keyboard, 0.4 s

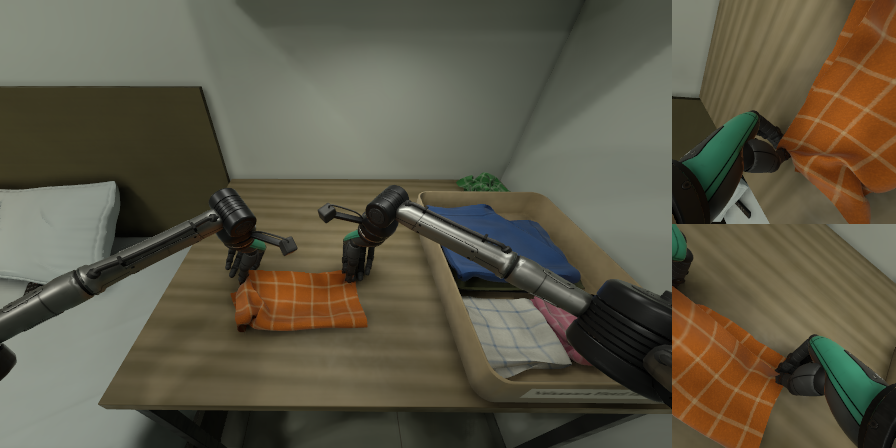R 30 483 379, -13 91 -40, -18 37 91, 0, tips 15 45 124, 22 52 126, 5 46 124, -13 47 122, -28 49 109. L -208 477 368, -37 88 -30, -16 -38 -91, 0, tips 13 -48 122, 22 -54 126, 8 -55 128, -13 -47 122, -28 -49 110. Base. Head 0 32. Camera 1284, 0 65 76, 100 0 0

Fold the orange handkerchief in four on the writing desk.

R> r2 w4 thumb -4 -30 17 index 2 19 9 middle -1 14 5 ring 0 8 0 little -1 5 0 L> a1 r2 w5 thumb -4 29 17 index 1 -18 8 middle 0 -12 5 ring 0 -7 0 little -1 -7 0
